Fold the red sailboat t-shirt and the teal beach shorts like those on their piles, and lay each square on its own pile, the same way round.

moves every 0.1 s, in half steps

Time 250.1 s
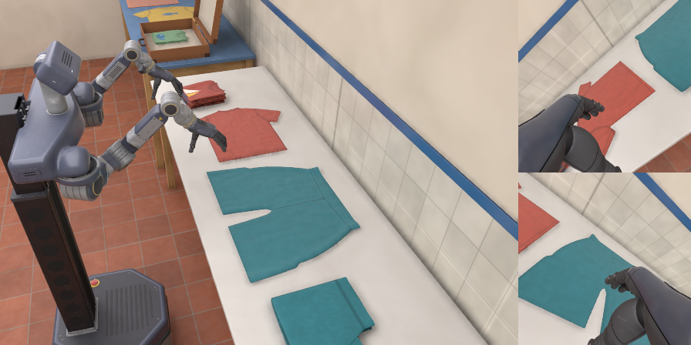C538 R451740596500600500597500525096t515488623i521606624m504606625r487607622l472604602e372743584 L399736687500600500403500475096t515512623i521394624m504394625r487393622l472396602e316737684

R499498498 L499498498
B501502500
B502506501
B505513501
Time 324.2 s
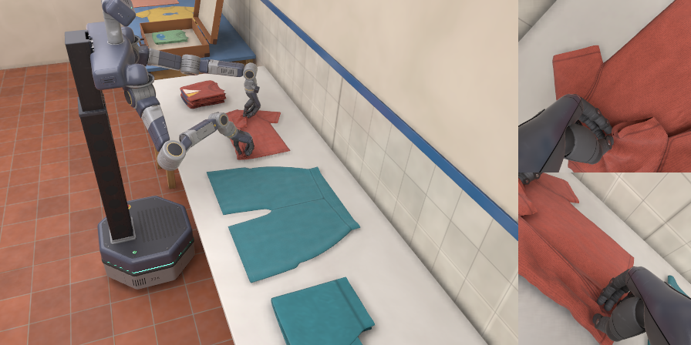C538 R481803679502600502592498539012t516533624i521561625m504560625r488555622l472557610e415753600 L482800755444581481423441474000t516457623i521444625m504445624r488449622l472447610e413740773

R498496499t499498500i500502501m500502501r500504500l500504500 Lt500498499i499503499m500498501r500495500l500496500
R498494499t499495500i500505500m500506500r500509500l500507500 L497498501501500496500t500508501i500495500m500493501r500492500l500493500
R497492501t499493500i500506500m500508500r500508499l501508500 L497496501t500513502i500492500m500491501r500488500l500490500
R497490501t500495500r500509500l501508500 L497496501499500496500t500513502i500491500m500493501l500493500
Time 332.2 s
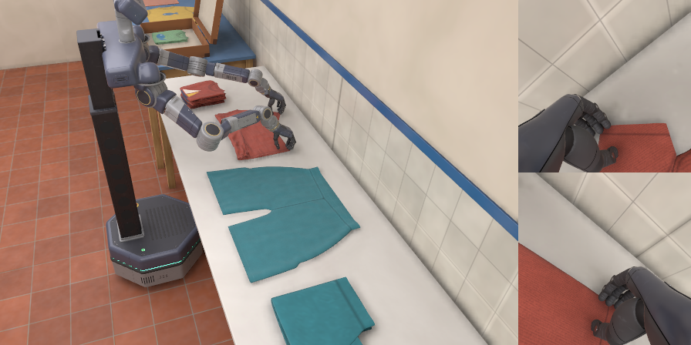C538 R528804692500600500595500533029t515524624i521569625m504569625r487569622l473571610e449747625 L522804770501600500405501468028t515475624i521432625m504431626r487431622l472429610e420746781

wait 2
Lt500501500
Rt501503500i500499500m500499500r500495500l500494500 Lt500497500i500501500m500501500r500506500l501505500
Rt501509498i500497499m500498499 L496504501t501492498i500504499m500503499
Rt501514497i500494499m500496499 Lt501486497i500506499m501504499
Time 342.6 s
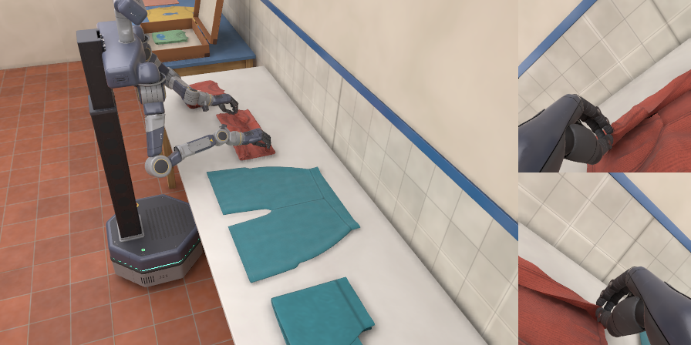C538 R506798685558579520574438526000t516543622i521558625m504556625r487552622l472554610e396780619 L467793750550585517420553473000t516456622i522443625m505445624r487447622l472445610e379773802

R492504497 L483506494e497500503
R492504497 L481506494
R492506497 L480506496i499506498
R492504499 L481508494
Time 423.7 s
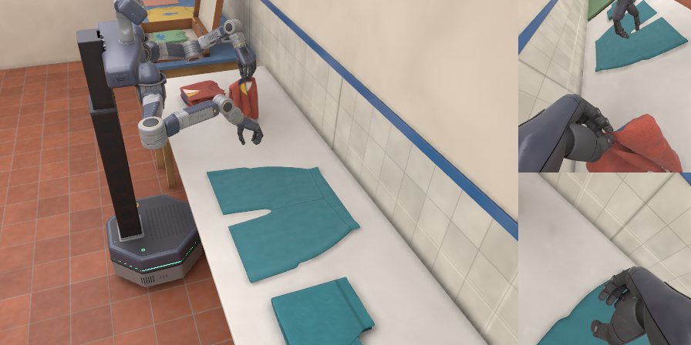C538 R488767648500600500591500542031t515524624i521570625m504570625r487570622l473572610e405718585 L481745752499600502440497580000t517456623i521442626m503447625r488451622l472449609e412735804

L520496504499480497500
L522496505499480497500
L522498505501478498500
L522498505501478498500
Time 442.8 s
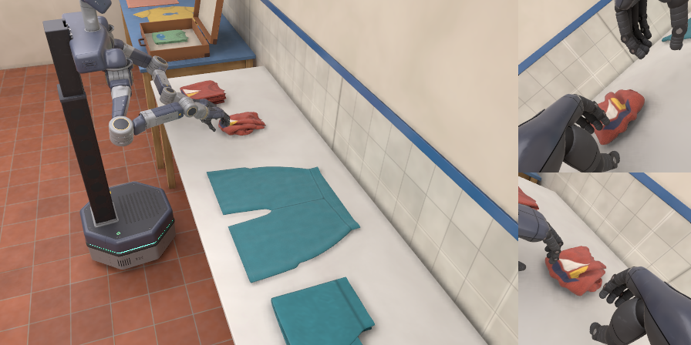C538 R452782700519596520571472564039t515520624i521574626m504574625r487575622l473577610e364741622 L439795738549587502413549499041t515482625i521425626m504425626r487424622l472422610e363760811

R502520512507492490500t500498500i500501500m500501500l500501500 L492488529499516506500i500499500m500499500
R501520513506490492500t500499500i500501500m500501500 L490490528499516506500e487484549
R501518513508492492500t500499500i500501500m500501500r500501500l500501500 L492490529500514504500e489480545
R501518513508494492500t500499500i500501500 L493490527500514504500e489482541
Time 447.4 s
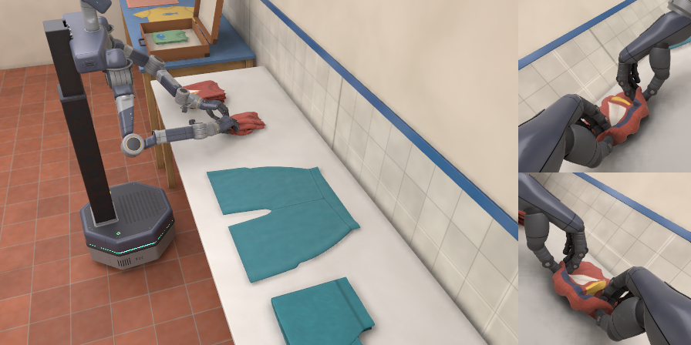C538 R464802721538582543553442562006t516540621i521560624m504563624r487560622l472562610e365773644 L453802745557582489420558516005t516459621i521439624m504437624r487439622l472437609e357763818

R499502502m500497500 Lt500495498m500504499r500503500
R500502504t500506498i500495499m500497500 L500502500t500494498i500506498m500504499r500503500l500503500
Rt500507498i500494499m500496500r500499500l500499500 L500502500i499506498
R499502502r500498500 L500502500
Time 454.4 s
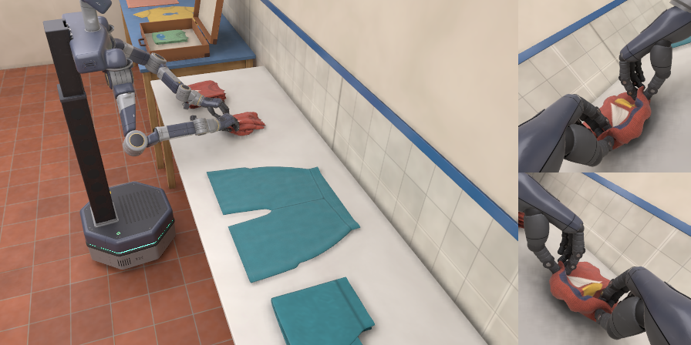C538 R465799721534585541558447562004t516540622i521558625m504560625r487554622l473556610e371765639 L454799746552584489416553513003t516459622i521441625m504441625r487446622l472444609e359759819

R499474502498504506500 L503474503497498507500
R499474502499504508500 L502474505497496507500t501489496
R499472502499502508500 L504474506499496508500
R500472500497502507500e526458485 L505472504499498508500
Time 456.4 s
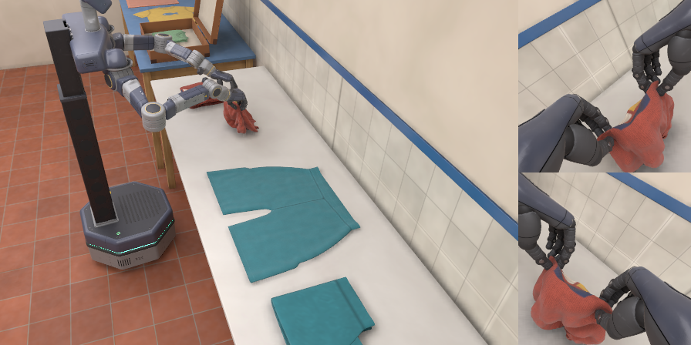C538 R473768721510595529577475559004t516540622i521558625m504560625r487554622l473556610e395730634 L463768751525595483403525499003t516460623i521442625m504441625r487447622l472445609e372731820

R507466503498502506500 L507468505498498506500
R507468503498502506500 L507468505498496506500
R507468505498502504500 L507470505m501505498
R505470504498502504500 L505468504498498504500
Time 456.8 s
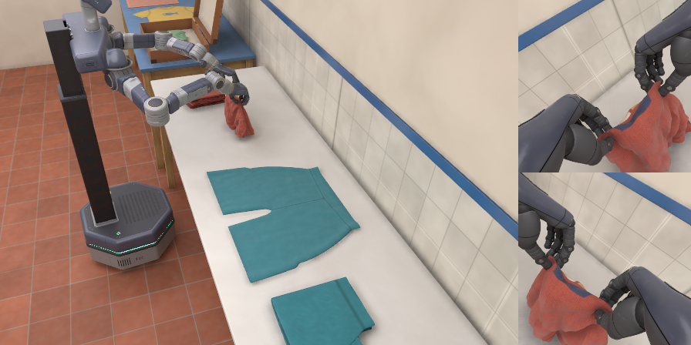C538 R475761722506596527579478558004t516540622i521558625m504559625r487554622l473556610e398725636 L465761752522596483402522497003t515459623i521442625m504441625r487447622l472445609e374727818

R506470502498504504500e512472507 L504470506498498506500
R506470502498502504500 L507470505498498504500
R505470504498502506500 L507470505498498504500i500509497
R507472503 L505470504498498504500
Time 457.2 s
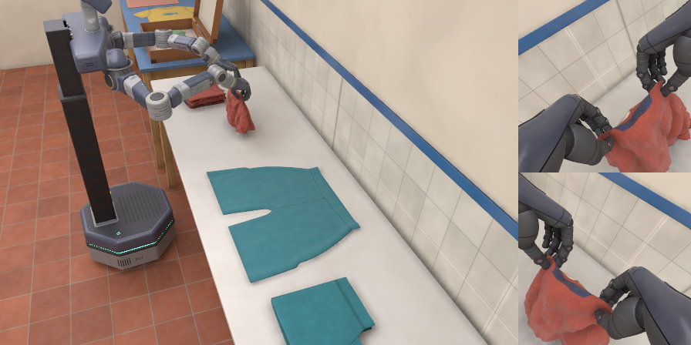C538 R477755722503597526580482557004t516540622i521558625m504559625r487554622l473556610e401720638 L466755753519597482402518495003t516459623i521442625m504441625r487447622l472445609e375723816

R505474504498502504500 L505472504498498504500
R505472504498502504500 L505474504498498504500r500501500
R503472503498502504500 L503474503498498504500e508478486
R503474503498502504500i499492498 L503474503
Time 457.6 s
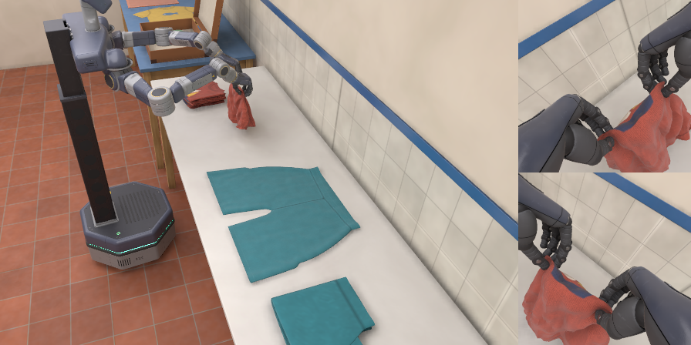C538 R478749723501597525582485556004t516540622i521558625m504559625r487554622l473556610e403716640 L468750753516597481401515493003t516460623i522442625m504441625r487447622l472445609e376719814

R503476503 L503476503501498503500
R504478502499502502500 L503478503498498504500
R504478502498502504500t501512496i500492497m500495498r500499500l500499500 L504478502498498504500t501487495
R503480503 L501480503
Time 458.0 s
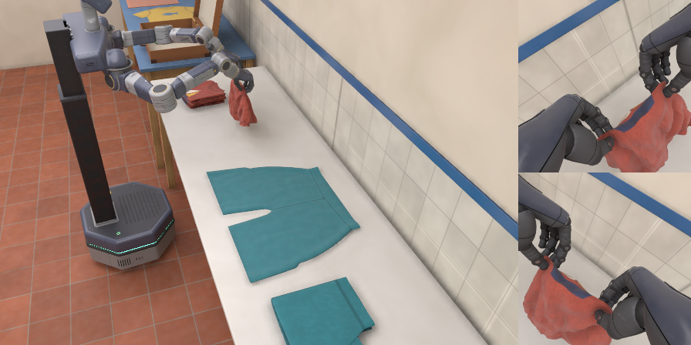C538 R480745723499597524583488555004t516539623i521557625m504559625r487554622l473556610e405713642 L469745754513597480401512492003t516460623i522442625m504442625r487448622l472445609e377716812

R502482505499500502500e507482509 L501482503499500502500
R501482503t501513495e507482509 L501484503499500502500
R499488502497502501500e504492506 L499488502
hold
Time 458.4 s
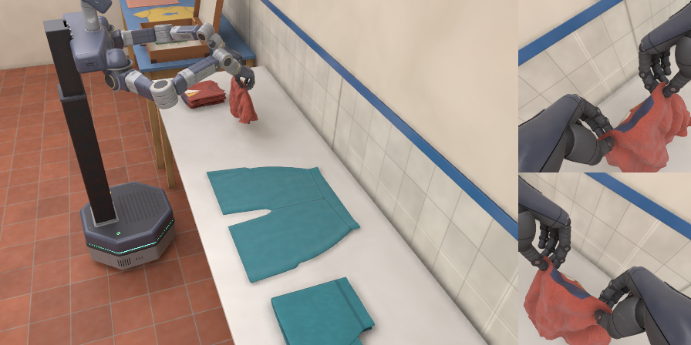C538 R481742724497597523583489554003t516539623i521557625m504559625r487553622l473555610e406710643 L470742754512597480401511492003t516460623i522442625m504442625r487448622l472445609e377715810

R497498501500500500500
hold
hold
hold
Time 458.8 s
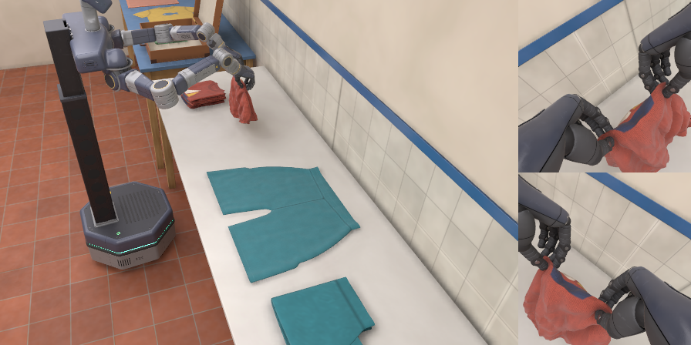C538 R481742724497597523583489554003t516540623i521557625m504559625r487553622l473555610e406710643 L470742754512597480401511492003t516460623i522442625m504441625r487448622l472445609e377714810

hold
hold
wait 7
R497498503
R493498506 L494498504500498500500 B501499500
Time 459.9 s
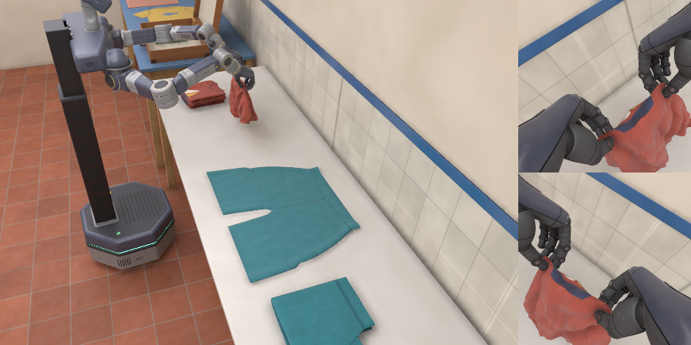C538 R481742724497597523583489554003t516540623i521557625m504559625r487553622l473555610e406710643 L470742754512597480401511491003t516460623i522442625m504442625r487448622l472445609e377714810

R490498509 L490498509 B502497499
R486498512 L486498513 B503494498
R485498515500498500500 L484500517 B504492497
R481498518 L481498520 B505491497
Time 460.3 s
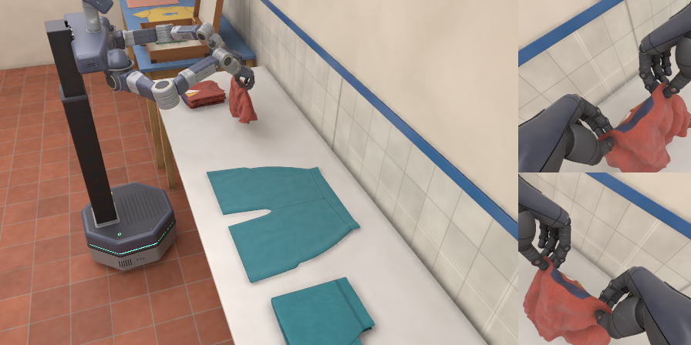C538 R480742724497597523583489554003t516540623i521557625m504559625r487553622l473555610e408710641 L470742754512597480401511491003t516460623i522442625m504442625r487448622l472445609e379715812

R477498523500498500500 L475498522500498500500 B506489496
R476498527 L471498527 B507488496
R473498528500498500500e502486505 L471498527 B508487496
R473498528e502484505 L473500528500498500500e482498532 B508487495
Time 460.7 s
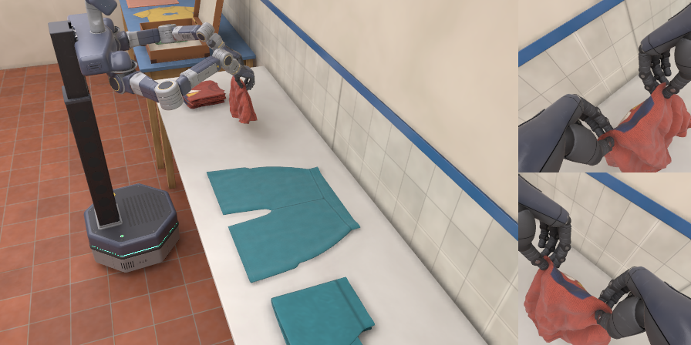C538 R481742724497597523583489554003t516540623i521557625m504559625r487553622l473555610e412708637 L470742754512597480401511491003t516460623i522442625m504442625r487448622l472445609e381716815

R473498528500498500500 L473500528 B507487495
R474498526 L472498525 B507488496
R475498524 L471498525499498502500 B507488496
R477498525500498500500 L475498525 B506489496
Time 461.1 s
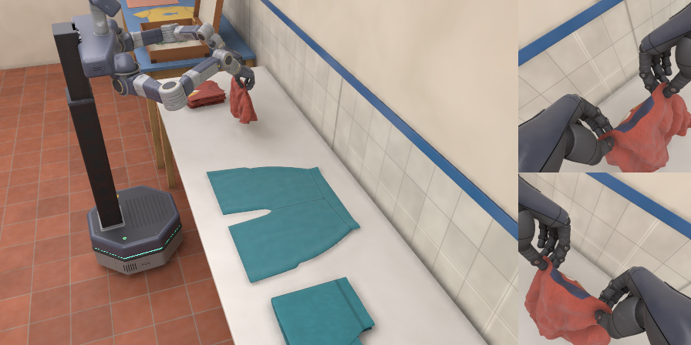C538 R481742723497597523584489554003t516540623i521557625m504559625r487553622l473555610e416707633 L470742754512597480401510491003t516460623i522442625m504441625r487448622l472445609e384716817

R481498520 L481498520 B505491497
R483498517 L483498515 B504493497
R486496514 L485498511 B503495498
R490498509 L490498509 B502497499
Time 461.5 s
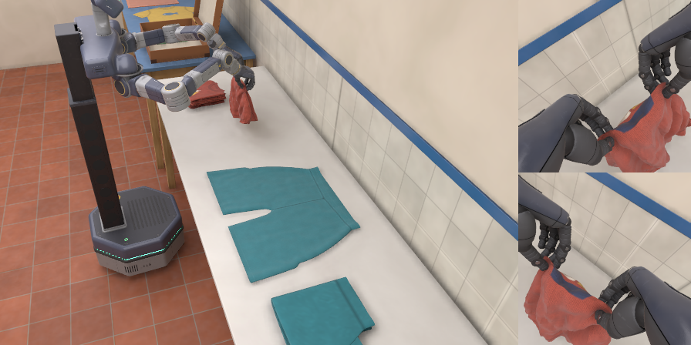C538 R481742723497597523584490554003t516540623i521557625m504559625r487553622l473555610e419706631 L470742754512597480401510492003t516460623i522442625m504442625r487448622l472445609e386717817

R494498504 L493498506
L495498502
hold
hold
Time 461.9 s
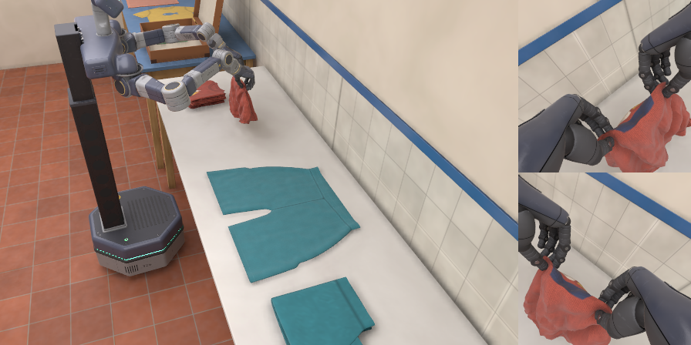C538 R481742724497597523584490554003t516540623i521557625m504559625r487553622l473555610e419706631 L470742754512597480401510492003t516460623i522442625m504442625r487448622l472445609e386717818

hold
hold
hold
hold
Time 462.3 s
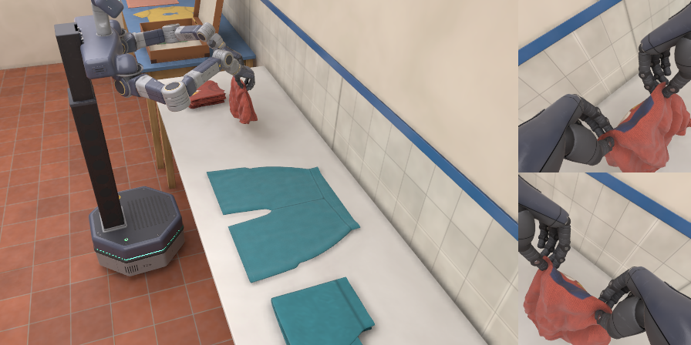C538 R481742723497597523584490554003t516540623i521557625m504559625r487553622l473555610e419706631 L470742754512597480401510492003t516460623i522442625m504442625r487448622l472445609e386717818

hold
hold
hold
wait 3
R508498507501500496500 L507498505501500496500
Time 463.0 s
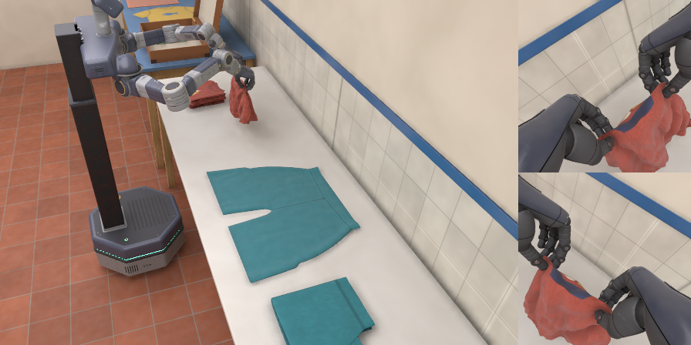C538 R481742723497597523584490554003t516540623i521557625m504559625r487553622l473555610e419706631 L470742754512597480401510492003t516460623i522442625m504442625r487448622l472445609e386717818

R519498512502500494500 L520500510502500494500
R527500513501500492500 L527502513503500493500
R532502512502500490500 L531502514502500490500
R533502515504500489500 L535502516502498488500
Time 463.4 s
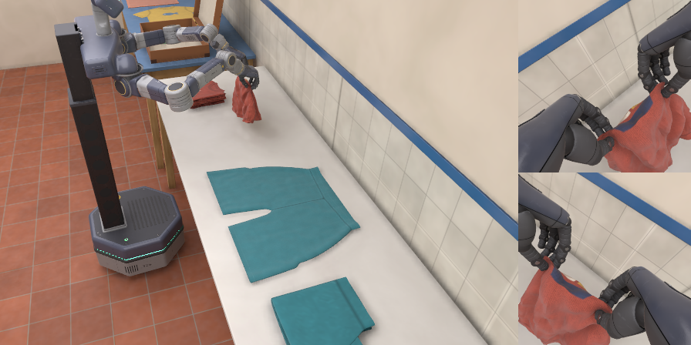C538 R486742726502597524583485554003t516540623i521557625m504559625r487553622l473555610e422708633 L476742756516597482401515492003t516460623i522442625m504441625r487448622l472445609e387718817

R537502516504500489500e517510522 L537502516504498489500
R538502517504500489500e517512522 L539502515504500489500
R540502518503500486500e518514524 L541502516503500486500
R542504518503500486500e517514524 L541504516503500486500
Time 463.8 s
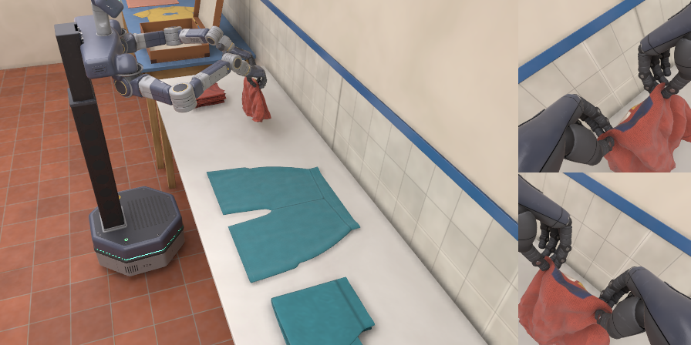C538 R497743729511596528581475553003t516540623i521557625m504559625r487553622l473555610e425711637 L486743759525596485403524492003t516459623i522442625m504441625r487448622l472445609e388720814

R542504518505500487500 L542504518505500487500
R541504516505500487500 L543504517506500485500m500506498e508500486
R541506516506500485500 L541506516504500484500l500501500
R539508515506500485500 L537508516503500486500
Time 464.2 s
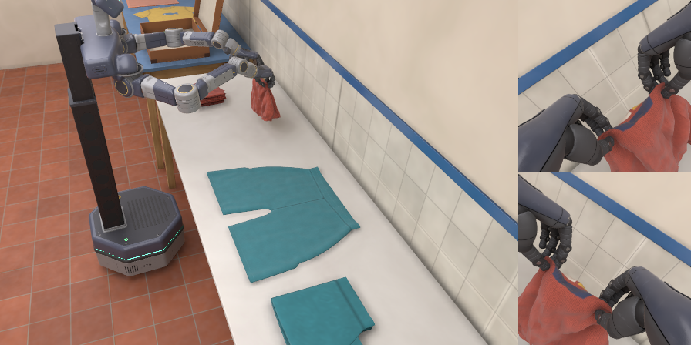C538 R507745733520593531578466552003t516540623i521558625m504559625r487553622l473555610e428715642 L497744763535593488406534494002t516459623i522442625m504442625r487448622l472445609e389721812

R537508516503500486500 L535510516504498489500i499510497
R535506514502500488500 L535508514504498489500
R532506512504500489500 L532506512502500488500
R526506510504500491500 L525506512502500488500
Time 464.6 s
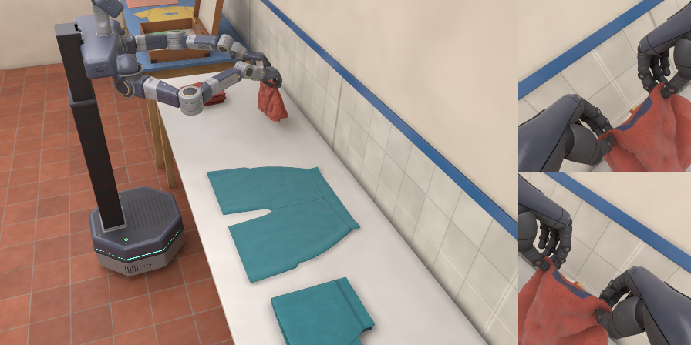C538 R516747736528590534574458552003t516540623i521558625m504559625r487553622l473555610e431720647 L505747766542590491409542494002t516460623i522442626m504442626r487448622l472446609e391723808

R519506507504500491500 L518508509504500491500i499510496
R497512503503500493500e500508500 L497512501503500493500r500501500
R476518495503502493500 L477518493501500492500
R464522488503502493500 L465522491501500492500
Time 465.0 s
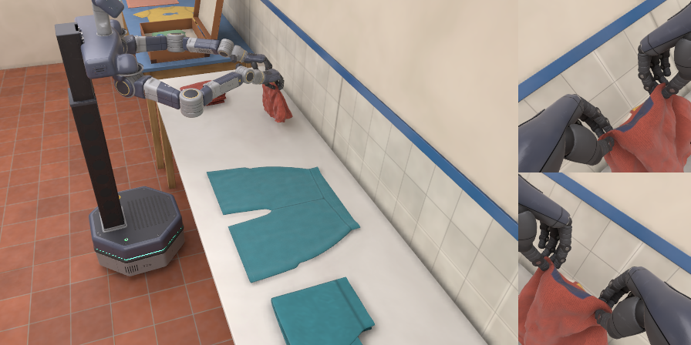C538 R517750736533587535572452550003t516540623i521558625m504559625r487553622l473555610e430722645 L506750766548587493412548495002t516459623i521442626m504442626r487448622l472446609e390726809

R459526489503500493500 L459526489503500493500
R456528487503500493500 L456528487503500493500t501487495e482528523
R452530486503500493500 L452530486503500493500e481530523
R448528484502498494500 L448528484502500494500
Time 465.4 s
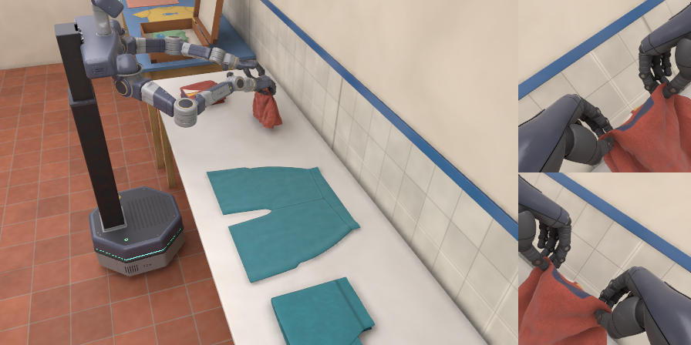C538 R508756733538585537569447549003t516540623i521558625m504559625r487553622l473555610e424730638 L498756764553584495415553496002t516459623i521442626m504442626r487448622l472446609e386733815

R444526483 L444526483501500496500
R443526482499500497500 L443526482
R441526481500500496500e461550474 L441528481501500498500e478534513
R441528481501500496500e456548475 L441530481501500498500e476534512
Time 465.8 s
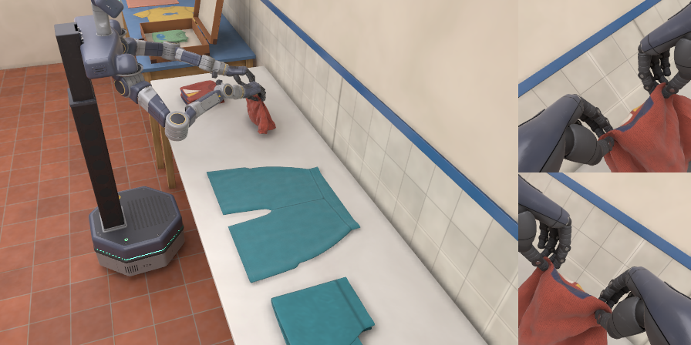C538 R496762729541583538567445549003t516540623i521558625m504559625r487553622l473555610e415741631 L486762759555583495417555497002t516459623i521442626m504442626r487448622l472446609e381742818

R443534482 L443534482501500498500e477534508
R444538483 L444538483
R446542484 L446542484
R448544484 L451546483
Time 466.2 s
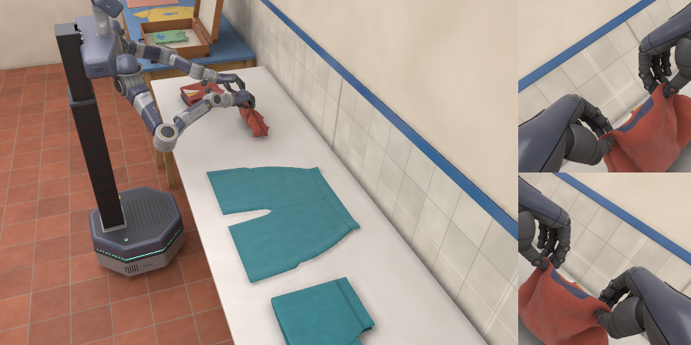C538 R484771725541583538567444549003t516540623i521558625m504559625r487553622l473555610e404752627 L474770755556583496417556497002t516459623i521442626m504442626r487448622l472446609e375750820

R450546485 L453548484
R454548486 L454550486e473536498
R456550487 L454550486e473534498
R458548488 L458548488e474534496
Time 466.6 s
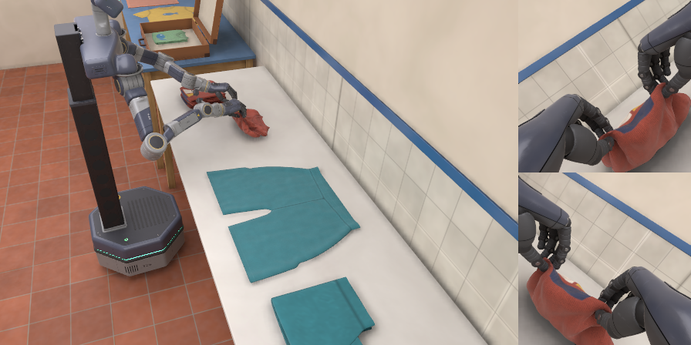C538 R474781722541583538567444549003t516540623i521558625m504559625r487553622l473555610e391762625 L464782752556583496417556497002t516459623i521442626m504442626r487448622l472446609e369759819

R462546487500500500500 L462546487e474532494
R466544489 L464544488e473530492
R468544490 L468544490e473528492
R469542490 L471542491e477526493
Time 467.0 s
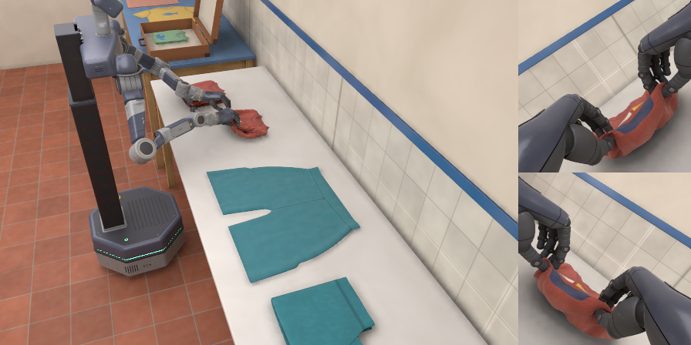C538 R467792719541583538567444549003t516540623i521558625m504559625r487553622l473555610e379767625 L456792749556583495417556497002t516459623i521442626m504442626r487448622l472446609e363766817

R473540492 L472540494e479522494
R477536493 L476536495
R481530495 L481530495
R486516497 L488518498
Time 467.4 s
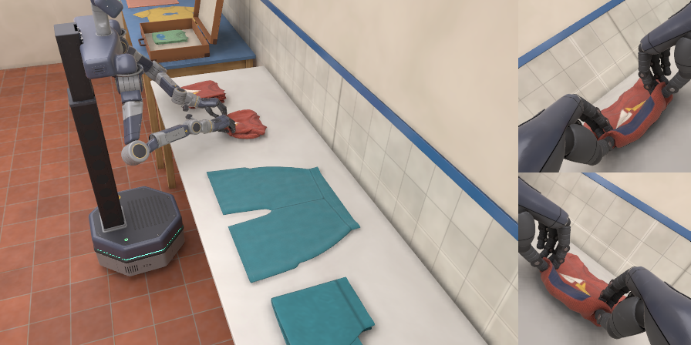C538 R462800717541583538567444549003t516540623i521558625m504559625r487553622l473555610e372770626 L451800748556583496417556497002t516459623i521442626m504442626r487448622l472446609e358771816

R494504500
L498500499
hold
hold
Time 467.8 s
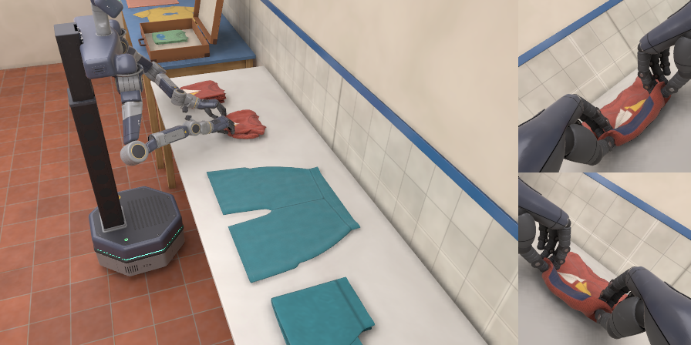C538 R461801717541583538567444549003t516540623i521558625m504559625r487553622l473555610e372770626 L451801747556583496417556497002t516459623i521442626m504442626r487448622l472446609e358771816

hold
hold
hold
L497498501
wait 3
Rt501511496 Lt501488496i499509497
R496500499m500495498 L496500500t500494498i499505498m500503499r500496500l500497500
Rt500506498i500495498m500497499r500502500l500502500 Lt500503500i500500499m500500499r500492500l500493500
R496500500t500497501i500501500m500501500r500507500l500505500 L496500499t499508501i500497499m500497499r500492499l500493500
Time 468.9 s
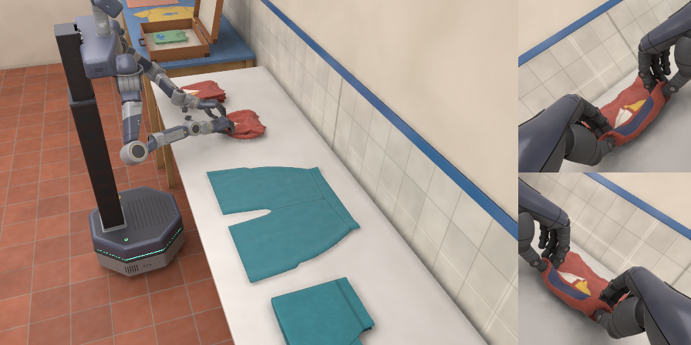C538 R461801717541583538567444549004t516540623i521558625m504559625r487554622l473556610e371770626 L451801747556583496417556497005t515462623i521441625m504441625r487443622l472441609e357771816

R496500500t499491501i500505500m500504500r500508500l499509500 L496500499t499511502i500494500m500494500r500492500l500493500
R496500500t499491501r500508500l500506499 L496500500t500509501m500495500l500494500
R496500500t499488501i500508500m500507500r500508500l501507500 L496500500t500507500i500494500m500495500r500493500l500492500
R494500500t500495500i500504500m500503500r500505500l500505500 L494500500t500503500i500498500m500498500r500496500l500495500
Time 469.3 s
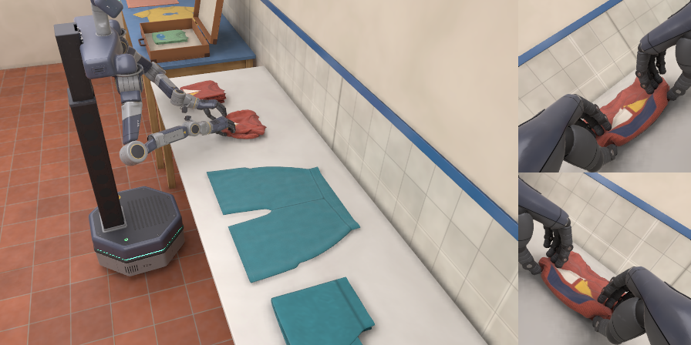C538 R461801717541583538567444549022t515528624i521565625m504566625r487565622l473566609e371770626 L450801747556583496417556497023t515472624i521434625m504435625r487435621l472433609e357772816

R486496497t500495500i500505500m500505500r500506500l500507500 L486496497t500503500i500496500m500496500r500495500l500495500
R479490494i500503500 L479490494t500503500i500497500m500496500r500496500l500496500
R475488493t500496500i500504500m500504500r500505500l500505500 L477488493t500504500i500496500m500496500r500496500l500496500
R477488493t500496500i500504500m500504500r500504500l500504500 L479488494i500497500m500497500r500497500l500497500
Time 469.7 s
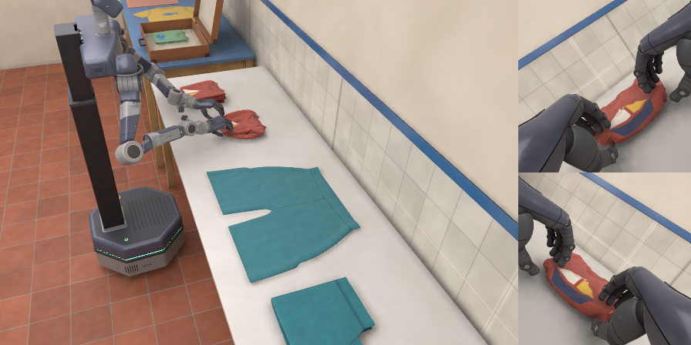C538 R456799716541583538567444549031t515524624i521570625m504570625r487571622l473572609e367769625 L446799746556583496417556497031t515476624i521430625m504430625r487430622l472428609e355772816

R487484495499500502500 L486486497499500502500t500503500i500497500m500497500r500497500l500497500
R495480496497500503500 L492482499499500504500m500498500e510488508
R501476496495500507500 L498478506500500506500l500499500
R508472495494500510500m500499500r500499500 L502472511500500511500
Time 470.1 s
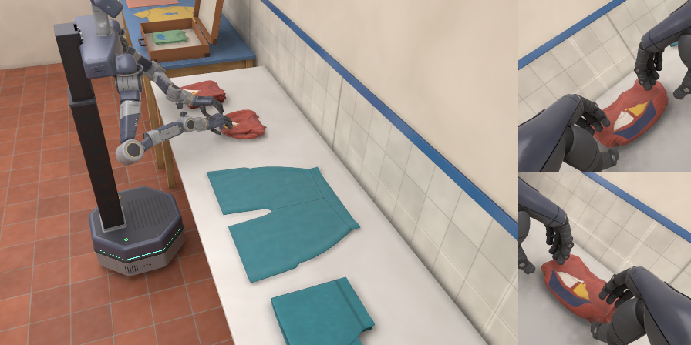C538 R456795714538585536569448550035t515522624i521572625m504572625r487573622l473574609e369766622 L445795746553585495415552496035t515478624i521428625m504428625r487427622l472425609e357771817

R514468492494500510500 L505468515499500513500m500501500r500501500l500501500
R516464491494502510500t500501500 L508464518498500512500t500499500m501500500
R519464490494502510500t501505500i500498500m500499500 L508464523498500512500i500501500m500501500
R521466491494500510500t500501500i500499500 L510464525498500512500i500501500
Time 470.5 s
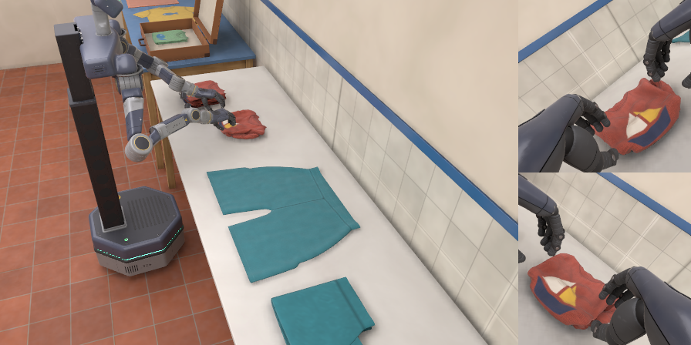C538 R460788712531590532574457552031t515524624i521571625m504571625r487572622l473574609e380757618 L447788750544590494410544496034t515477624i521429625m504429625r487428622l472426609e361765820

R524472494494500510500 L512470524499500513500
R526478495492502510500l500499500 L513478522499500513500e521464517
R527486497492504510500t500499500 L515484521499500513500
R528490500491506507500 L519488522502498511500t500499500
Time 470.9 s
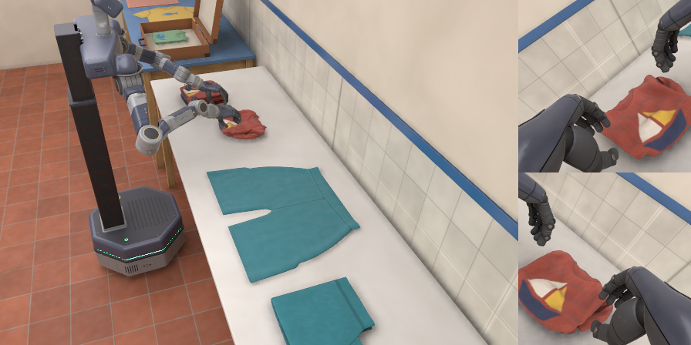C538 R466784711524594526578466553033t515523624i521571625m504571625r487572622l473573609e392747616 L450784755535593494406535495033t515477624i521429625m504429625r487428622l472426609e365758824

R532492500489506506500 L524492522502496511500t501500500
R534492500491506507500r500499500e552468516 L527494523504494512500
R538492502491506507500 L530492522505494510500
R541492505491506507500 L532492523503496510500t500499500r500501500l500501500
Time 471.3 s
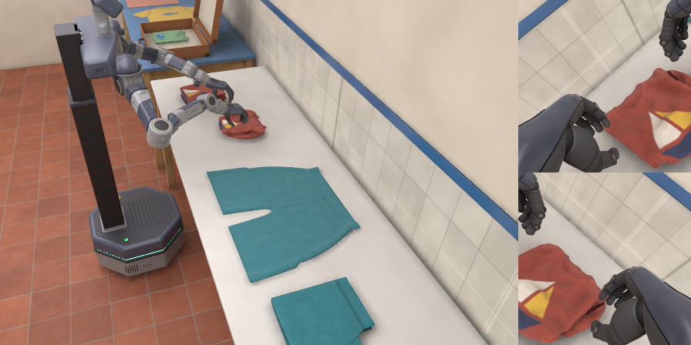C538 R474783711519597518582474551033t515523624i521571625m504571625r487571622l473573609e402740619 L457783760527596498404527493033t515477624i521429625m504429625r487428622l472426609e370753823

R540494507491506507500 L534494524502496511500i500501500m500501500
R540494507491506507500l500499500 L534494524502496511500e527470491
R540496507489506506500t501505500i500498500m500499500 L534494522503496510500e527468491
R539496509489506506500t500499500i500501500m501500500 L533496519503496510500
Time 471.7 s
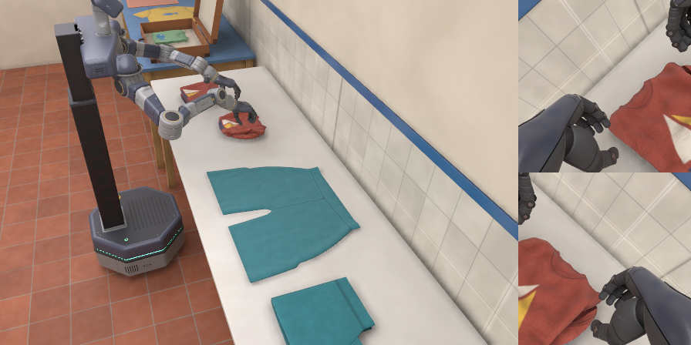C538 R484782712514599509586483549030t515525624i521570625m504570625r487571622l472573609e412735625 L465782765518598500402518490031t515476624i521430625m504430625r487429622l472427609e375747822

R535498509493506506500t500505500i500498500m500498500 L532498517503496510500
R532498510493504506500t500499500i500501500m500499500 L530498518503496510500
R531500510495502507500i500499500 L528500517501498509500
R529504509496502505500e527488530 L527504515499500508500r500501500l500501500
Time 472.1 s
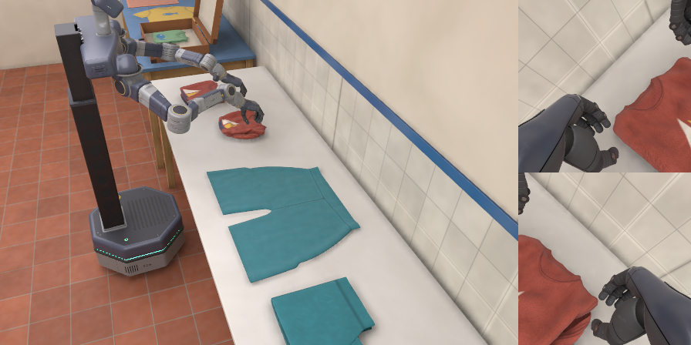C538 R491783714509599505588490547030t515525624i521570625m504569625r487571622l472572609e420731632 L471783769510599501401511488031t515476624i521430625m504430625r487429622l472427609e380743818

R527508508496502505500e525490529 L525508514500500506500i500501500m500501500
R526508510496502505500i500501500r500499500l500499500e525492531 L523508513500500506500
R524510509498502506500i500499500 L523510513500500506500
R522510509498502506500i500499500 L522510511498500506500t500499500
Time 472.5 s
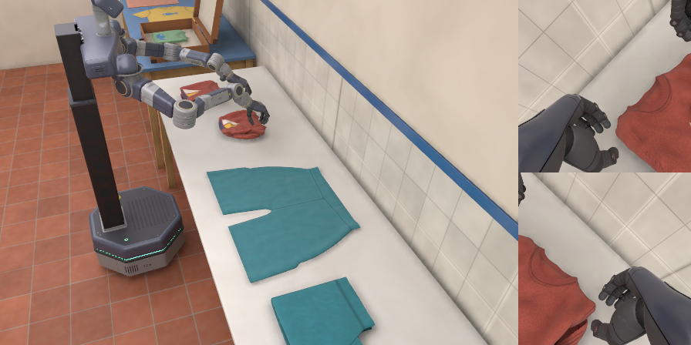C538 R497785715504600503589495546030t515524624i521569625m504569625r487570622l472572609e424730638 L477785771505600501401505488030t515476624i521431625m504431625r487430621l472428609e383741815

R521512506496502505500i500499500 L520512510498500506500
R521510506497502503500i500501500 L518510509500500504500
R517510506499502504500t500505500i500499500m500499500 L516510508500500504500
R513508505499500504500t500499500i500501500m500499500 L515508506499500504500
